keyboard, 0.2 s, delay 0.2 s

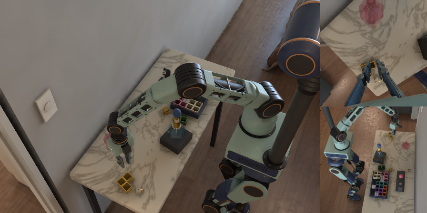R -178 1294 762, 1 100 0, 77 -1 64, 21. Base. Camera 1395, -1 77 64, 100 2 0

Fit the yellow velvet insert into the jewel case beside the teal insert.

> f13 s8 q1
